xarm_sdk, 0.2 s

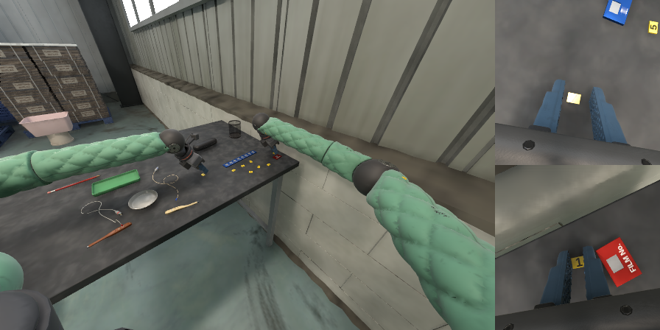R 970 78 15, 30 -36 -88, -77 -64 0, 15. L 691 378 33, 44 -21 -87, -41 -91 1, 29. Camera 148 28 484, 79 20 -57, 25 -97 0
right.set_servo_cartesian([969.7, 78.2, 15.4, 179.9, -27.9, -50.3])
right.set_gripper_position(114)
left.set_servo_cartesian([690.7, 378.4, 32.9, 179.6, -29.3, -24.3])
left.set_gripper_position(226)

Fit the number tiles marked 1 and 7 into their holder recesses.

right.set_servo_cartesian([969.3, 77.7, 19.5, 180.0, -27.9, -50.3])
right.set_gripper_position(61)
left.set_servo_cartesian([690.8, 378.6, 32.7, 179.6, -29.3, -24.2])
